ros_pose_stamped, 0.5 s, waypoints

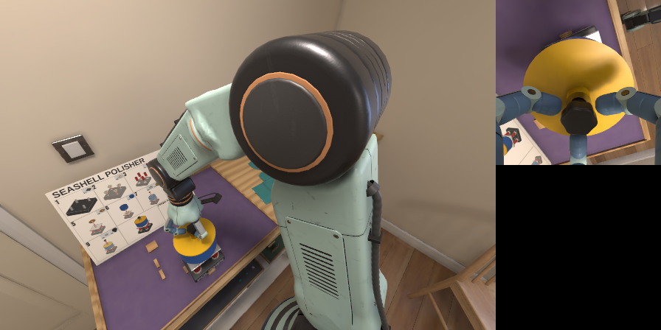R 383 79 1048, -1 1 -100, -62 78 1, 36, tips 0 -26 132, 23 13 133, -22 13 133. Base. Camera 34 154 1571, 58 -50 -64, -65 -76 0
pose: {position: {x: 0.3832, y: 0.0787, z: 1.0483}, orientation: {x: 0.328, y: -0.945, z: -0.004, w: 0.002}}
gripper: {position: 0.0362}
thumb: {thumb_x: 0.0000, thumb_y: -0.0260, thumb_z: 0.1322}
index: {index_x: 0.0229, index_y: 0.0132, index_z: 0.1326}
middle: {middle_x: -0.0224, middle_y: 0.0129, middle_z: 0.1326}
base: {forward: 0.0000, left: 0.0000, turn_left: 0.000}

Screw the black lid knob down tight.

pose: {position: {x: 0.3828, y: 0.0786, z: 1.0486}, orientation: {x: 0.710, y: -0.704, z: -0.004, w: 0.002}}
gripper: {position: 0.0361}
thumb: {thumb_x: 0.0000, thumb_y: -0.0253, thumb_z: 0.1313}
index: {index_x: 0.0222, index_y: 0.0135, index_z: 0.1329}
middle: {middle_x: -0.0226, middle_y: 0.0131, middle_z: 0.1328}
base: {forward: -0.0001, left: -0.0002, turn_left: 0.000}
